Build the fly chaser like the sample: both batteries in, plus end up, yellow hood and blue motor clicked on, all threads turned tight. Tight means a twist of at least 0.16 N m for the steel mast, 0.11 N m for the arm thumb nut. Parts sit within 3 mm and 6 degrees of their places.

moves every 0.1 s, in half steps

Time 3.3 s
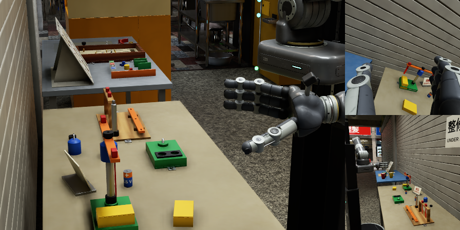C519 R538600538401507489488465593152t500408676i530590678m500590678r470590678e634508582

hold
Ri500503499r500503499
Ri500513494r500513494
Ri500520490r500520490
Ri500528482r500528482
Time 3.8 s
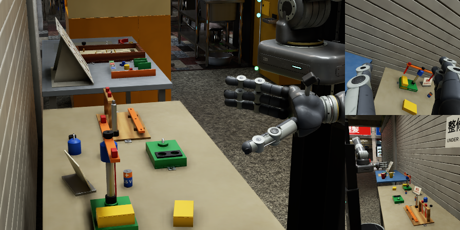C519 R538600538401507489488465593152t500408676i530605672m500590678r470605672e634508582

Ri500522485r500522485
Ri500515489r500515489
Ri500508494r500508494
hold
Rt500501500m500499500
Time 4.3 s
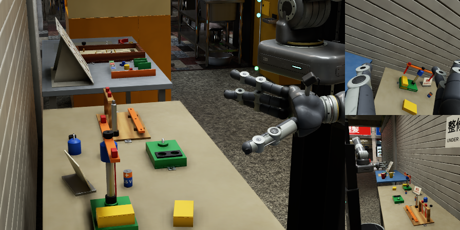C519 R538600538401507489488465593152t500407676i530624658m500590678r470624658e634508582

Rt500509500m500491500
R500498500t500512500m500488500
Rt500511500m500489500
Rt500509499m500490499
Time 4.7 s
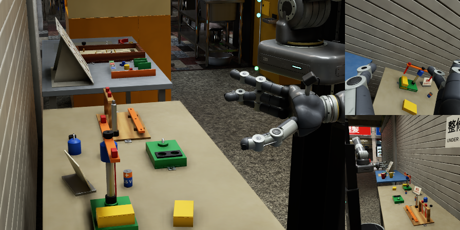C519 R538600538401507489488465593137t500418676i530624658m500579679r470624658e634508582

Rt500508499m500489499
Rt500507500m500489500
Rt500507500m500488500
Rt500507500m500488500
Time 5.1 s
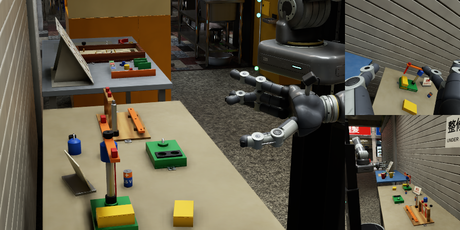C519 R538600538401507489488465593113t500427676i530624658m500564678r470624658e634508582

Rt500507500m500488500
Rt500508500m500488500
R498498502t500508500m500488500
R497500503t500509500m500489500
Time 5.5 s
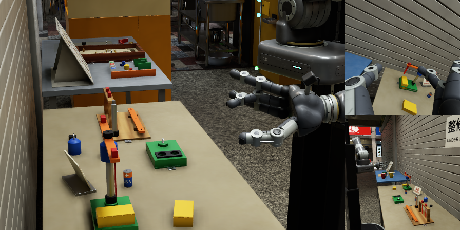C519 R537600538401507489488465593091t500435676i530624658m500550678r470624658e634508583

R493500504498502498500t500510500m500495500
R490502508497506497500t500510500m500496500
R486504511495508495500t500510500
R481504514494508493500t500509500
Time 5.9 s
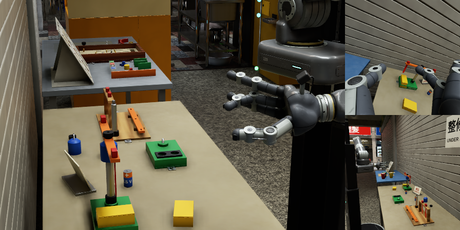C519 R535601540401509493491469595076t500446676i530624658m500545678r470624658e632507582

R477504515494510491500t500510500
R474506520492512491500t500504500i500500499m500490499r500500499
R472506522490512490500t500500499i500501499m500499500r500501499
R471508525487514488500t500503499m500496499
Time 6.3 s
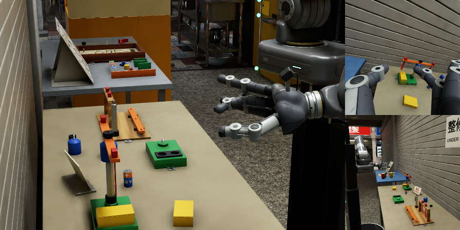C519 R529602544401516501497476597066t500451676i530621660m500540678r470621660e626504581

R467508528487518488500m500504500
R464508530487520486500t500503500i500504496r500504496
R464508532484520485500
R463510537483520485500
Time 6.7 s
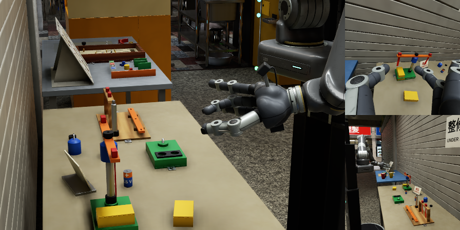C519 R521604551405527513510487599066t500454676i530622660m500543678r470622660e617500581

R461510539481522486500i500504496r500504496
R461510539479526486500
R463510539477528487500
R464510541476528485500
